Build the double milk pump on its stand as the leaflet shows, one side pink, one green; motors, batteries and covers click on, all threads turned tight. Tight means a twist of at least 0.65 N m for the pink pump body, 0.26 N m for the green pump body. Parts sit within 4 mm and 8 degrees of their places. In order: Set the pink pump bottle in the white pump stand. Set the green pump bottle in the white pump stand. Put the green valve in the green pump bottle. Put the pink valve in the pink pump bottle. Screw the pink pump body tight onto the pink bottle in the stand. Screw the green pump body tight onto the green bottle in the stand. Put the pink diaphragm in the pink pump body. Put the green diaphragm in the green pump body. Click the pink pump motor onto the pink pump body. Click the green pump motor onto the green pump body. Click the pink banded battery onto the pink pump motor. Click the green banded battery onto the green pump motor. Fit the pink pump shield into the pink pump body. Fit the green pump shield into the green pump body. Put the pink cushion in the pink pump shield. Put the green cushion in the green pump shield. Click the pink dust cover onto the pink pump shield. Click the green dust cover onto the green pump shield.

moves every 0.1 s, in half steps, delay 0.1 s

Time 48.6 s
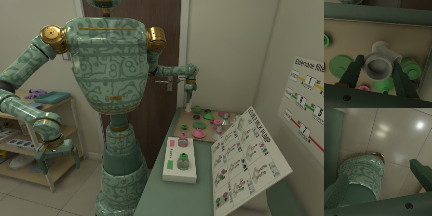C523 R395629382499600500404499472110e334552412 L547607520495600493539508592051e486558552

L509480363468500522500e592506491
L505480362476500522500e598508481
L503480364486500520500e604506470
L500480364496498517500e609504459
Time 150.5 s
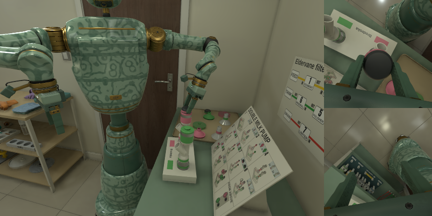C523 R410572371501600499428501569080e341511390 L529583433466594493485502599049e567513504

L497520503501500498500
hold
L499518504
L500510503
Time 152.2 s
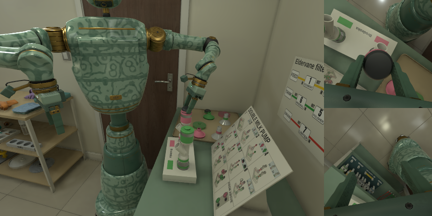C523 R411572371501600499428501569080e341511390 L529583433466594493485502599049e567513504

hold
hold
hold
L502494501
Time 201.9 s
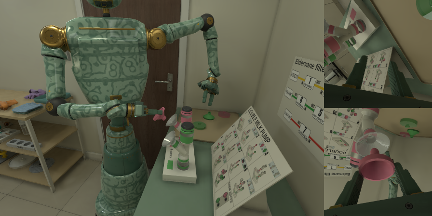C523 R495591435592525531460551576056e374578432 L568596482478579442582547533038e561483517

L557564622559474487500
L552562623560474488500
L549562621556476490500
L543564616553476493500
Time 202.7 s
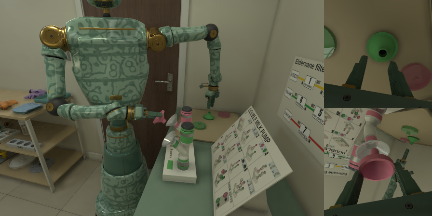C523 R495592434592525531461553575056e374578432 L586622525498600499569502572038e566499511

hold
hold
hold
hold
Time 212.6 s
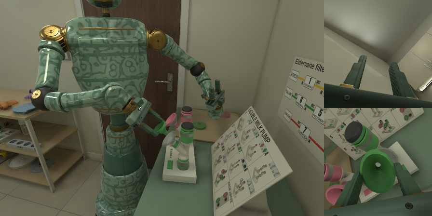C523 R496588394575566496462538416056e384559404 L564552441482411458433542439042e551551512

R499502502 L561528552481504565500
L558530552477506564500
L555534552471506562500
L555536555468504559500
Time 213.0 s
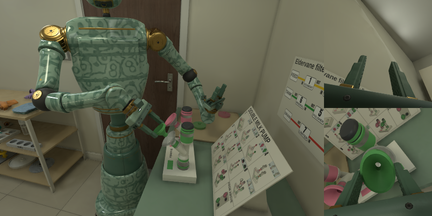C523 R496588394574567496462537416056e384559404 L576559453523407473421498439042e540561516

L553540558463504555500
L550542558459504554500
L547544559454504550500
L544544559450502547500
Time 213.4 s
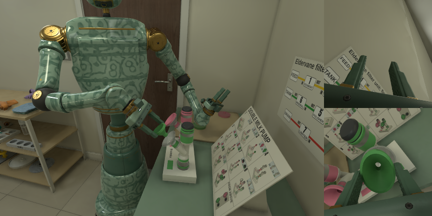C523 R496588394574567496462537416056e384559404 L587568465557418497429452449042e530568518

L540546561445500543500
L540548561441500539500
L537548561439498535500
L536550560437496531500e477512499
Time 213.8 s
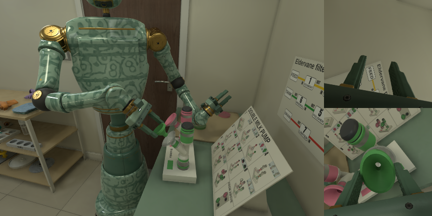C523 R496588394574567496462537416056e384559404 L596578478577442527447418477042e523573518

L533552560435494526500
L530550560434492522500
L528550560432490521500
L528552560430488517500
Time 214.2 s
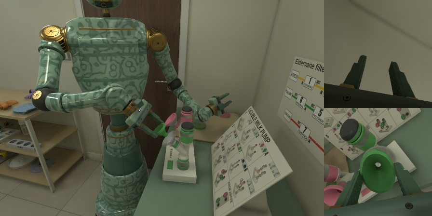C523 R496588394574567496462537416056e384559404 L603589491582476552462409518042e518575517

L526552559430486514500
L524552558430482511500
L524552558430480508500e496502499
L523554559431478507500e499498502
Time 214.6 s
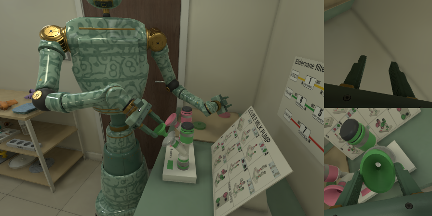C523 R496588394574567496462537416056e384559404 L608601504575513565463427557042e516576517

L522552561431474507500e500498503
L520552559430472506500
L518552560431470504500
L516554561434468504500
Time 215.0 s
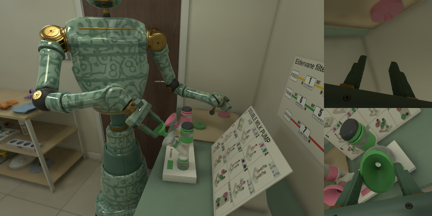C523 R496588394574567496462537416056e384559404 L613613517560550563450462578042e516576517

L515554563435466505500
L512552563437466506500e525488508
L506544555448470508500e525486511
L502532541462476507500
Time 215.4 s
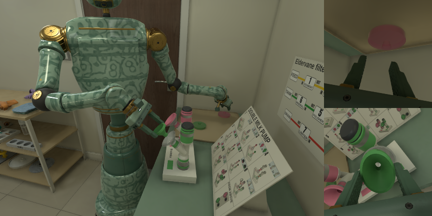C523 R496588394574567496462537416056e384559404 L615624529543577547432494573042e520574518

L499520523478484505500
L497508510490494502500
hold
hold
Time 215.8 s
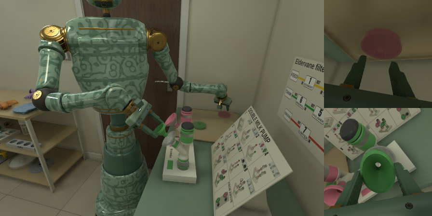C523 R496588394574567496462537416056e384559404 L615627532539583541427500569042e522573518

hold
R500506503498500499500
R500512506498500496500
R503514505498502496500
R506512502
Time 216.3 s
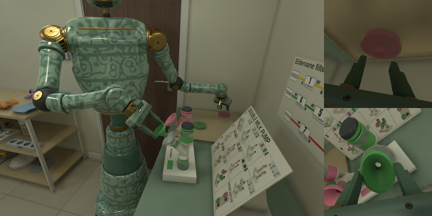C523 R497590395575565495462537415056e384561406 L615627532539583541427500569042e522573518

R513512500
R516514500
R517514499
R517512499
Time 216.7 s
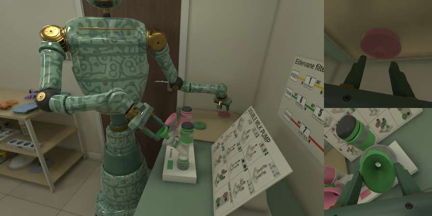C523 R499593395576565495462537415056e387561407 L615627532539583541427500569042e522573518

R515514497498500499500
R515514497
R517512499
R516512500
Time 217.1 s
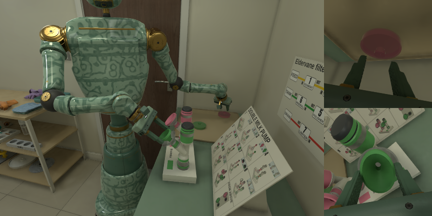C523 R503596394576565494462537415056e391562408 L615627532539583541427500569042e522573518

R508508499
hold
hold
hold
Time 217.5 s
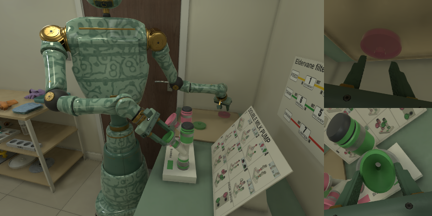C523 R505598394576565494462537415056e392562409 L615627532539583541427500569042e522573518

L507520511
L514542520499500502500
L516544524
L513534519
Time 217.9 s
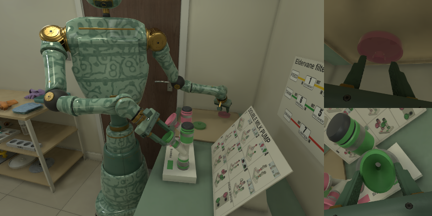C523 R505598394576565494462537415056e392562409 L617634536538583541427500568042e526571519

L507518511
hold
hold
R500498500500500500538 L498498499500500500460
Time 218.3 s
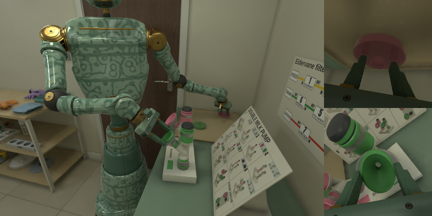C523 R505598394576565494462537415056e392562409 L618636537538583541427500569042e528570519

L500498500500500500460
L500500500500500500467
hold
R499498502
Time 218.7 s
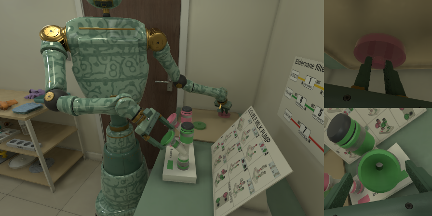C523 R505598394576565494462537415094e392561409 L618636537538583541427500569022e528570518

R490492502
R477484502500500503500 L500498500
R454472495501496511500 L500486500
R428462489502492520500 L497472495500504500500
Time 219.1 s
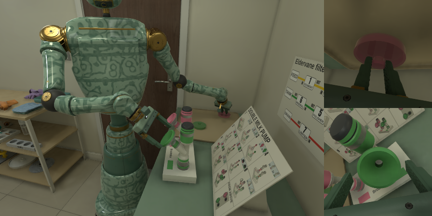C523 R500594394574567495462536415094e388560406 L618635537538583541427500569022e527570519

R402458479501488527500 L490456468503516503500
R383460474501486533500 L484444436506532505500
R376464470500486534500 L480442412507554514500e469508518
R374466469500486534500 L479444398505574522500e481496531
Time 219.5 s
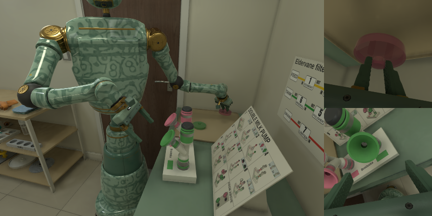C523 R477586389558581501462528412094e374550396 L615624525543584534446494584022e521572521

R374468469500486534500 L477448394505586528500e497486534
R374468469499486536500 L475452394506590526500
R371470466497486537500 L473454393508590528500
R370470465497486537500 L470454393508590528500
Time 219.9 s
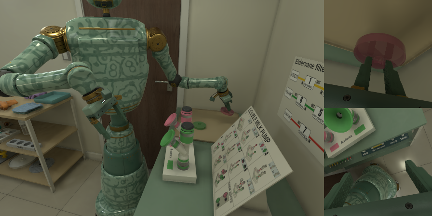C523 R450579382536593504466517408094e359535390 L610613503541591510509485599022e522569527

R371472464496486536500 L468454396509590526500
R372472465494486535500 L462456399509592526500
R377476466496486533500 L458456401510592525500
R387480469495488530500 L457456403510592525500
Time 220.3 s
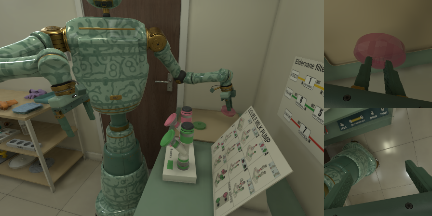C523 R423573375513599503472506404094e346523389 L603604481525597494570486570022e532562528

R416490476496492523500 L454456406510592525500
R449500486497494516500 L449454409509592523500
R477502493 L445454411507594522500e564452462
L442452414507596522500e563450454
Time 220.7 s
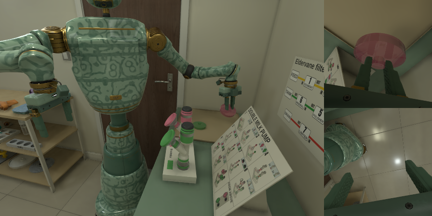C523 R411572371501600501477501403094e341519391 L592594461504600491600497508022e546552522

R498500499 L439452417506596521500e560446448
L434452420506596518500e555446442
L430450422505596515500e549448437
L424450425505598515500e540456429
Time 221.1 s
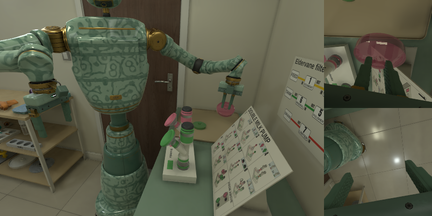C523 R411572371500600501477501403094e341519391 L578584444488599500580510441022e558541510

L419448428505598512500
L416448431503598508500e525460419
L411450438506598505500e520454418
L406452444507598504500e514452412
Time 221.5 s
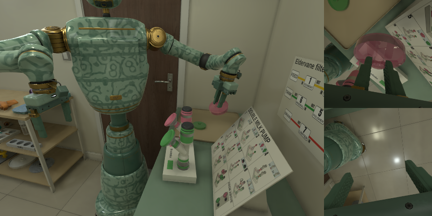C523 R411572371500600501477501403094e341519391 L560573429488598515519517403022e563532492

L400456451508594499500e505452407
L394460457512592495500e496452400
L388466468518588491500e487446392
L385476478520582488500e474436383
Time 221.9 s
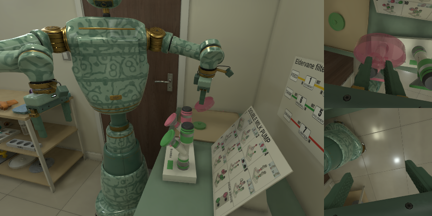C523 R411572371500600501477501403094e341519391 L537565419507596527454527415022e563522471

L383490495526576485500e459436381
L388506515533570483500e439436377
L402532535540564481500e424452383
L422554552544556479500e409472391
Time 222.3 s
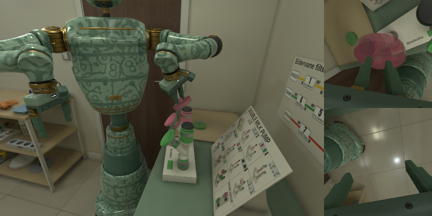C523 R410572371500600501477501403094e341519391 L514567421537585537424551459022e551509445

L451568561547546479500e408494408
L477572561547538479500e410514426
L494560550540526484500e431530452
L500540534528514489500
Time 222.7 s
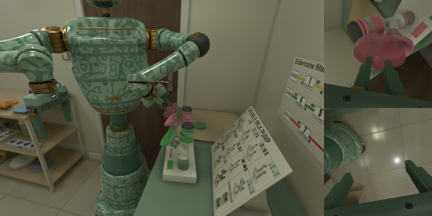C523 R410572371501600501477501403094e341519391 L507581433561563548428569501022e532511428

L501520517514506496500
L500506506504502498500
hold
hold
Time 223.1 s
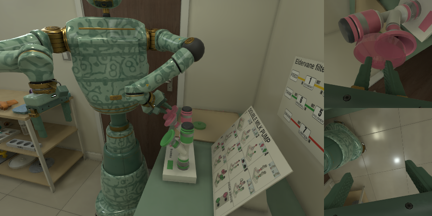C523 R411572371501600501477501403094e341519391 L507584435564558550430571508022e530513427

L490510502498500490500
L480520504497500479500
L478524505496502473500
L478520505495502478500
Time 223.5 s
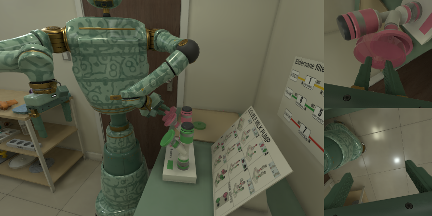C523 R410572371501600501477501403094e341519391 L504587436571550549439579507022e520516423

L483518504497502482500
L489514504496500486500
L493510502498500490500
L496508502
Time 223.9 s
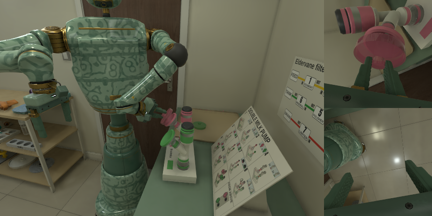C523 R411572371500600501477501403094e341519391 L501591436576543548449586505022e511519420

L504510501
L513512500
L514508499
L511500499
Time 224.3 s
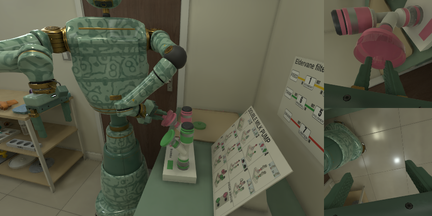C523 R411572371501600501477501403094e341519391 L503593436577543548449586505022e513520421

L511494499500500506500
L513492500501500511500
L516496500502500520500
L517502499502500525500
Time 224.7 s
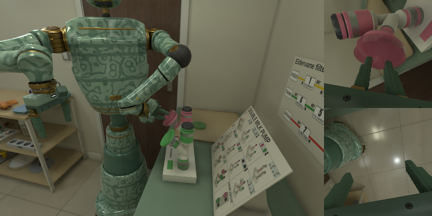C523 R410572371501600501477501403094e341519391 L505592436573549548442581506022e520519423

L516506500504500527500
L513506500503500524500e554516533
L507502501
hold
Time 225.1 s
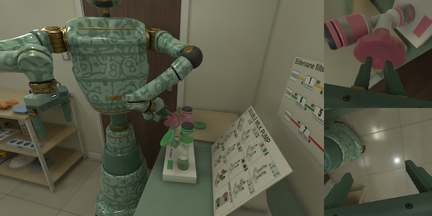C523 R411572371501600501477501403094e341519391 L508593436564559549430571507022e530521429

hold
L505506504499500502500
L509512505499502504500
L512516505
